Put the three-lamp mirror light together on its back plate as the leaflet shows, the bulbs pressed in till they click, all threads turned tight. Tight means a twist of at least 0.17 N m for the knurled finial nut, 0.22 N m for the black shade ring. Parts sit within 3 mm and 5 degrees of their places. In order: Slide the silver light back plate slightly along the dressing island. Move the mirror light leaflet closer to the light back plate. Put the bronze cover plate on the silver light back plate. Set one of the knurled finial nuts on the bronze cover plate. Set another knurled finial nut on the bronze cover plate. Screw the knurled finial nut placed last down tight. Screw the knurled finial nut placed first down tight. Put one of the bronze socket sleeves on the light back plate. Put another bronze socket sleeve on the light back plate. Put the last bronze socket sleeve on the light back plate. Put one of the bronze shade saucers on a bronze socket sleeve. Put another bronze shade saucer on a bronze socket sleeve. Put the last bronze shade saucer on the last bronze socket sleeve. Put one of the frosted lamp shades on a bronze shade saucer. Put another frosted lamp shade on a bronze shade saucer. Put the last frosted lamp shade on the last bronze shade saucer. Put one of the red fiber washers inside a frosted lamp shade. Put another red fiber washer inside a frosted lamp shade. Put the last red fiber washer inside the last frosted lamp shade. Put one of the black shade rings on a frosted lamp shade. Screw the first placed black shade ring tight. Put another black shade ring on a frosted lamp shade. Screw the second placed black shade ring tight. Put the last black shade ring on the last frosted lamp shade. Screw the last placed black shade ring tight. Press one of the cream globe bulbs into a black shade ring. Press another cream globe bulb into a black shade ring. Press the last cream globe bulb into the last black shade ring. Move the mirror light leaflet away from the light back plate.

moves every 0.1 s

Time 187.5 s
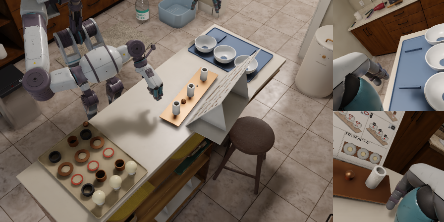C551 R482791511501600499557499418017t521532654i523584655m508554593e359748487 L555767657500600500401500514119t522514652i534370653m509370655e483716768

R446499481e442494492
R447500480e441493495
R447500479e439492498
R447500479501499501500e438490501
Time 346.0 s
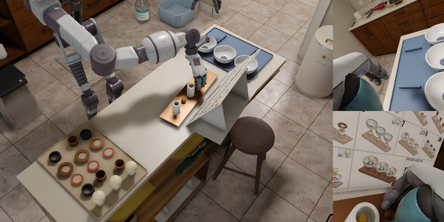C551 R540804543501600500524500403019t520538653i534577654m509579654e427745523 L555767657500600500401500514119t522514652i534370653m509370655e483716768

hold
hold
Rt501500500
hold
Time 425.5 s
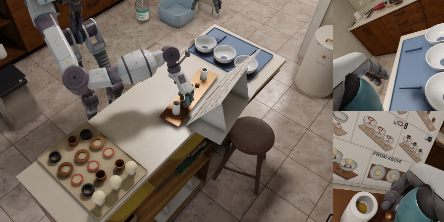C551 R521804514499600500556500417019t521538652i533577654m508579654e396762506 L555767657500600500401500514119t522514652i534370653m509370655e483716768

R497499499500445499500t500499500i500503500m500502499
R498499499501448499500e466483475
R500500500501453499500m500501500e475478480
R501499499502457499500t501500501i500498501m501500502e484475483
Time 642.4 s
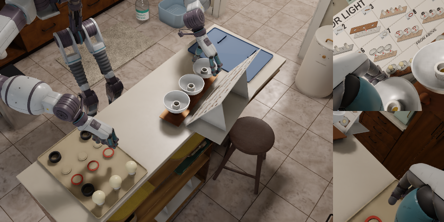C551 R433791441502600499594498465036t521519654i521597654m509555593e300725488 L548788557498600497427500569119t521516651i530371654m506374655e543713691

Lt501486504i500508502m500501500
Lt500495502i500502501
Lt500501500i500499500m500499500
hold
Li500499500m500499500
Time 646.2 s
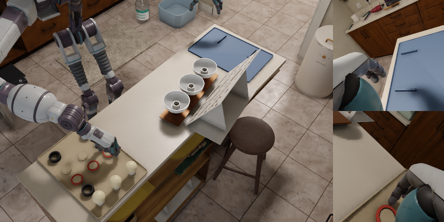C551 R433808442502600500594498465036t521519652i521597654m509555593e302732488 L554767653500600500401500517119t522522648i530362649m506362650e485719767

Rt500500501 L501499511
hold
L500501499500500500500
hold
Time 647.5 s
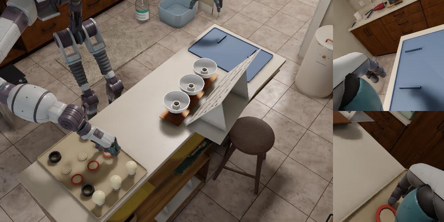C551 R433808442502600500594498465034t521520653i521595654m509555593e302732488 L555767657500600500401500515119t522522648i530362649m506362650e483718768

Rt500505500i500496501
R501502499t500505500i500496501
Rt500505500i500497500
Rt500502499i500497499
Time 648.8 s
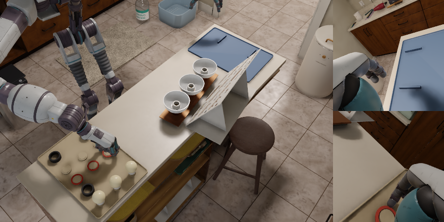C551 R433808441502600500594498465030t521521653i522590655m509555591e302732488 L555767657500600500401500515119t522522648i530362649m506362650e483718768

R500488500
R500484500
R500484500
R500488500
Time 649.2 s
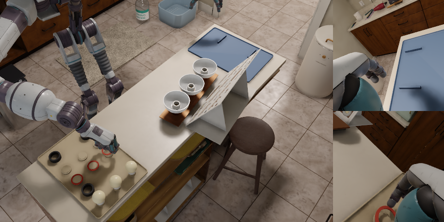C551 R433802442502600499594498465030t521522653i522590655m509555591e301730488 L555767657500600500401500515119t522522648i530362649m506362650e483718768

hold
hold
hold
hold
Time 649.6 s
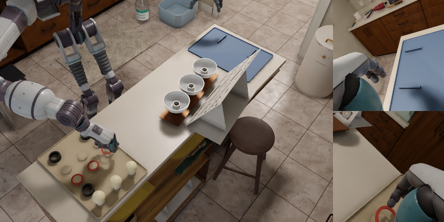C551 R433801441502600499594498465030t521522653i522590655m509555591e301730488 L555767657500600500401500515119t522522648i530362649m506362650e483718768

R503488502
R507475506e502489498
R516466516e506486496
R525468526e513489494
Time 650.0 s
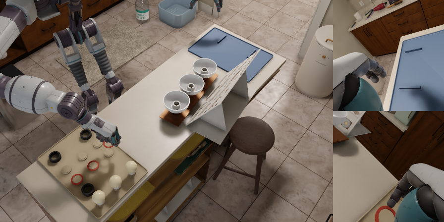C551 R437791446502600499593498465030t521522653i522590655m509555591e302726487 L555767657500600500401500515119t522522648i530362649m506362650e483718768

R534475535e520495493
R539480537e526496492
R540487539500499501500e530498492
R540491540e533500492
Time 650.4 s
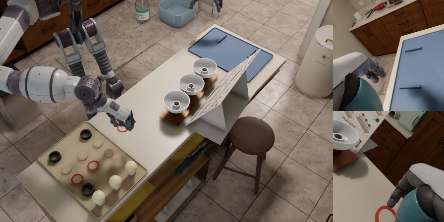C551 R453783461501600499594498465030t521522653i522590655m509555591e312725484 L555767657500600500401500515119t522522648i530362649m506362650e483718768

R540493541e535501493
R540494541e537502494
R541494541e539502495
R541494541e542501496
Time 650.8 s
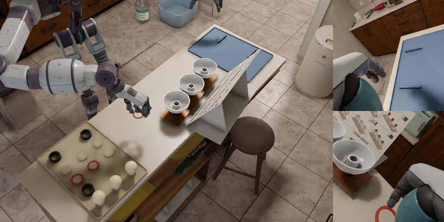C551 R470781478501600499594499465030t521522653i522590655m509555591e327725481 L555767657500600500401500515119t522522648i530362649m506362650e483718768

R541495541e543500497
R540495541e544499498
R540495541
R540494541500499500500
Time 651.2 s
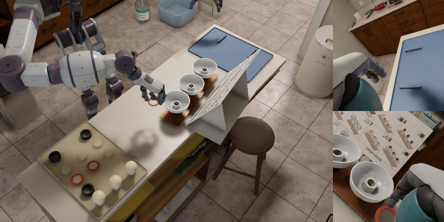C551 R487779495501600500594499465030t521522653i522590655m509555591e345725480 L555767657500600500401500515119t522522648i530362649m506362650e483718768

R541493541
R541494540e550498507
R541495540e550496509
R541494541500500500500e550496511
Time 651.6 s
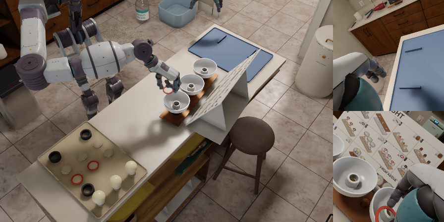C551 R504776511501600500594499466030t521522653i522590655m509555591e366725483 L555767657500600500401500515119t522522648i530362649m506362650e483718768

R540495541e550499514
R540494541e550499516
R540494540e549497518
R540495541e549497521
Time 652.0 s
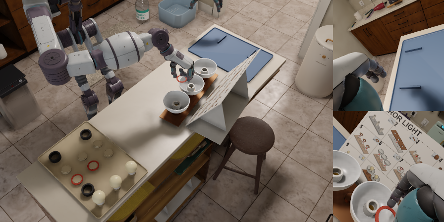C551 R520774528500600500594500466030t521522653i522590655m509555591e386724489 L555767657500600500401500515119t522522648i530362649m506362650e483718768

R540494541e548496523
R541494541e548497526
R540497541500499500500e547498528
R540498540e545498530
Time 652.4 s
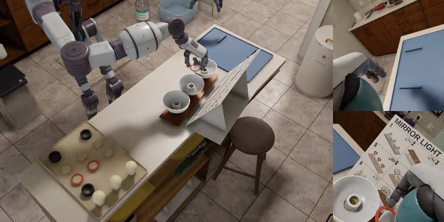C551 R535772543500600500594500466030t521522653i522590655m509555591e406723499 L555767657500600500401500515119t522522648i530362649m506362650e483718768

R538507538e542503531
R534515535e536508530
R523522524e524511522
R512522512
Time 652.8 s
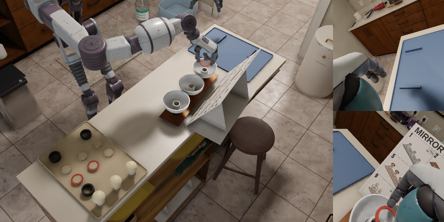C551 R550778557499600500594501467030t521522653i522590655m509555591e421725511 L555767657500600500401500515119t522522648i530362649m506362650e483718768

R503516502
hold
hold
hold
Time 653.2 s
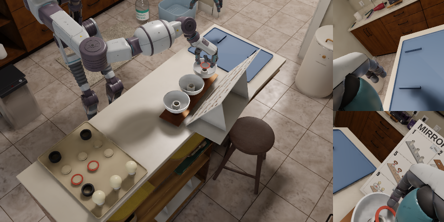C551 R550781557500600500594500467030t521522653i522590655m509555591e422727512 L555767657500600500401500515119t522522648i530362649m506362650e483718768

R500509501
R500516501
R500518501
R500512500
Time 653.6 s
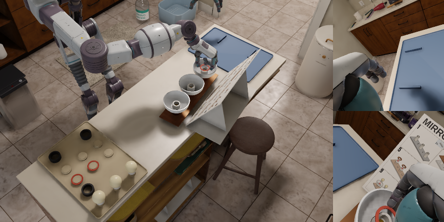C551 R550786557500600500594500467030t521522653i522590655m509555591e422730512 L555767657500600500401500515119t522522648i530362649m506362650e483718768

R499509500
R500508500
R500509501
R500509500
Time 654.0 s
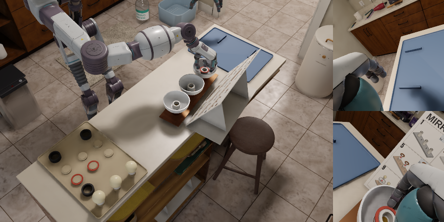C551 R550789558500600500594500467030t521522653i522590655m509555591e421733513 L555767657500600500401500515119t522522648i530362649m506362650e483718768

R500506500
hold
Rt500502500i500497500
hold
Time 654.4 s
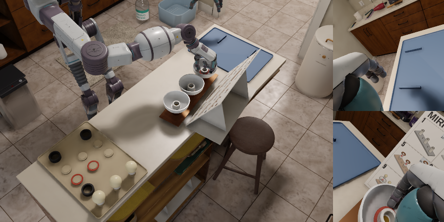C551 R550791557500600500594500467027t522524653i522589655m509555590e421733513 L555767657500600500401500515119t522522648i530362649m506362650e483718768

hold
Ri500502499m500500502
Rt499497500i499507499
Rt499496500i499509499m500500502
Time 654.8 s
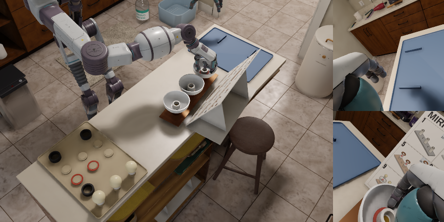C551 R550791558500600500594500467030t521523653i522593654m509554592e421733513 L555767657500600500401500515119t522522648i530362649m506362650e483718768

Rt500496500i500505500
Rt500498500i500501500
hold
Ri500499500
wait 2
R500487500e502489499
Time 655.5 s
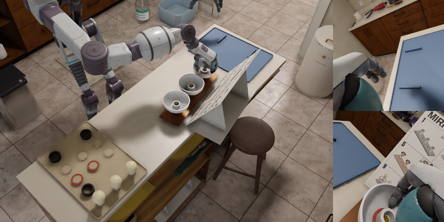C551 R550791558500600500594500467034t521520653i521596654m509554593e421733513 L555767657500600500401500515119t522522648i530362649m506362650e483718768

R499473499e501482497
R494459493e496476491
R485459485t500499500i500501500e488478484
R474466473500501501500e475482476
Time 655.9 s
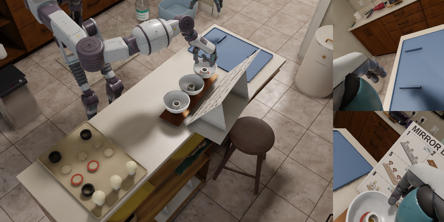C551 R547777555501600500594499467034t521520653i521596654m509554593e419725509 L555767657500600500401500515119t522522648i530362649m506362650e483718768

R465478464e465489471
R460490458500501500500e458496469
R459498457500502500500e455500470
R459502458e454502472
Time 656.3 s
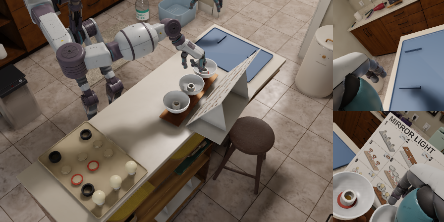C551 R530771537501600499593499464035t521520653i521597654m509554593e403723497 L555767657500600500401500515119t522522648i530362649m506362650e483718768

R459504458e453502475
R459506458500501501500e452503477
R459505458e452502480
R459507458501502501500e451503482
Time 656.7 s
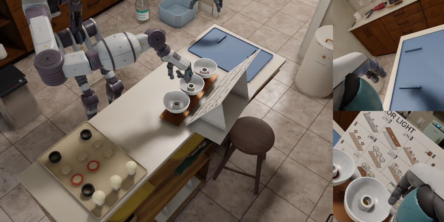C551 R513774520501600499593499463035t521520653i521597654m509554593e382724487 L555767657500600500401500515119t522522648i530362649m506362650e483718768

R459505458e451502485
R459506458e451502487
R460506459500501500500e451502489
R460506458500502500500e450501491
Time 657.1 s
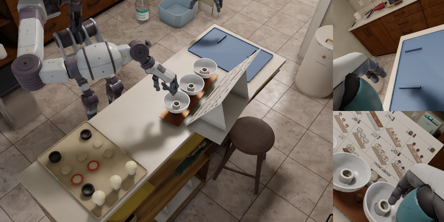C551 R496776503501600499592499461035t521520653i521597654m509554593e362725482 L555767657500600500401500515119t522522648i530362649m506362650e483718768

R460505458e452500494
R459506458e452500496
R459506459500501500500e453500498
R459506459500502500500e455499500
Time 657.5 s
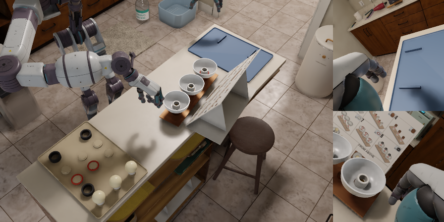C551 R479778486502600499592498460035t521520653i521597654m509554593e342725480 L555767657500600500401500515119t522522648i530362649m506362650e483718768

R460505459e456499501
R459506458e458499503
R459506458500501500500e459499504
R460504458500502500500e460498506
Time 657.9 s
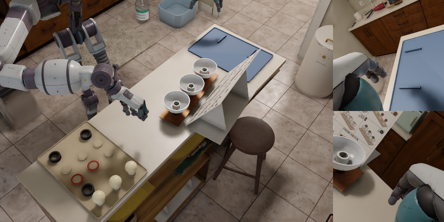C551 R462780469502600499591498459035t521520653i521597654m509554593e324724482 L555767657500600500401500515119t522522648i530362649m506362650e483718768

R459507458e465498506
R460505458500502500500e466497507
R460506459e467500508
R460505458e470498508
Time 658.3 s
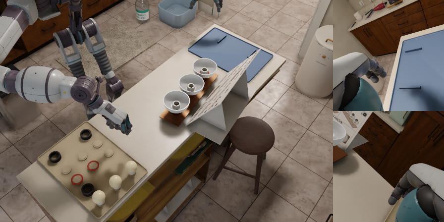C551 R447782454502600499590498457035t521520653i521597654m509554593e309724485 L555767657500600500401500515119t522522648i530362649m506362650e483718768

R459506458500501500500e472498508
R459506458500502500500e475498508
R460506459e477499508
R460507459500502500500e480500508
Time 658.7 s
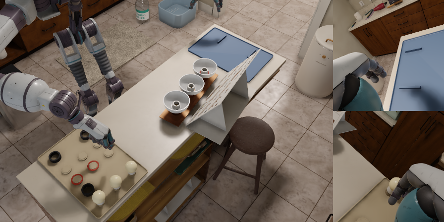C551 R430785437502600499589498455035t521520653i521597654m509554593e299723488 L555767657500600500401500515119t522522648i530362649m506362650e483718768

R463510462e483502507
R472513471e489503505
R483519484e496506502
R493512493e498503501
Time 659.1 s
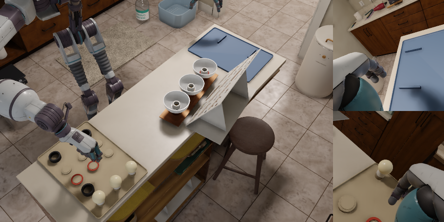C551 R418791425502600500589498454035t521520653i521597654m509554593e294725490 L555767657500600500401500515119t522522648i530362649m506362650e483718768

hold
hold
hold
R501510500
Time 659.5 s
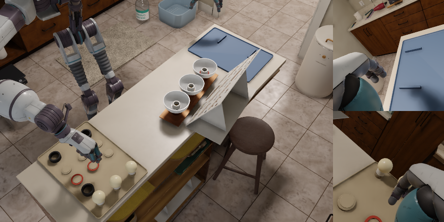C551 R418791424502600499589498454035t521520653i521597654m509554593e294725490 L555767657500600500401500515119t522522648i530362649m506362650e483718768

R501521500
R501527501
R501523501
R501519501
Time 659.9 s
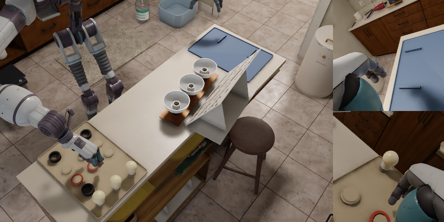C551 R418801425501600500589499454035t521520653i521597654m509554593e295728490 L555767657500600500401500515119t522522648i530362649m506362650e483718768

R500518501
R500516500
R500515500
R500509500
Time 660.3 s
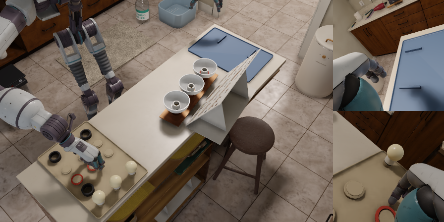C551 R418808425502600500589498454035t521520653i521597654m509554593e296731490 L555767657500600500401500515119t522522648i530362649m506362650e483718768

R500503500
hold
hold
R500501500
R500502500
Rt500499500
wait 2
Rt500503500i500497500
Rt500505500i500496500
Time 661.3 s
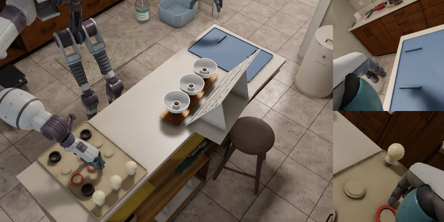C551 R418808425501600500589499454035t521520653i521596654m509554593e296731490 L555767657500600500401500515119t522522648i530362649m506362650e483718768

Ri500496500
Rt500505500i500496500
R501502499499500499500t500505500i500496500
hold
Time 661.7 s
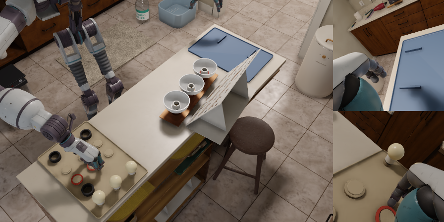C551 R418808425501600499589498454031t521521654i522590654m509554593e296731490 L555767657500600500401500515119t522522648i530362649m506362650e483718768

Rt500506500
Rt500503499i500499500m500500499
hold
Rm500500498
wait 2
R500500500t500504500
R500497500e499495500
R500491499
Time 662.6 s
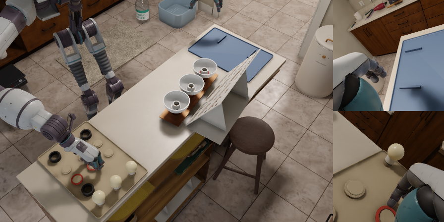C551 R418808425502600499589498454030t521522653i522590655m509554591e296731490 L555767657500600500401500515119t522522648i530362649m506362650e483718768

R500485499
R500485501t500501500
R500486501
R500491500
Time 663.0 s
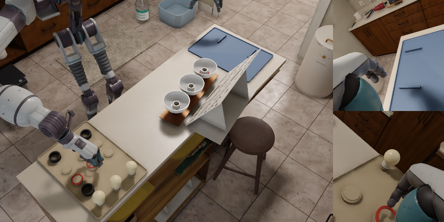C551 R418801425502600499589498454029t521522653i522590655m509554591e295728490 L555767657500600500401500515119t522522648i530362649m506362650e483718768

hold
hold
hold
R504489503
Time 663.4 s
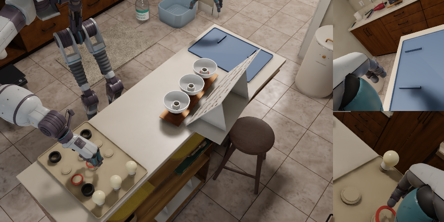C551 R418801425502600499589498454029t521522653i522590655m509554591e295728490 L555767657500600500401500515119t522522648i530362649m506362650e483718768

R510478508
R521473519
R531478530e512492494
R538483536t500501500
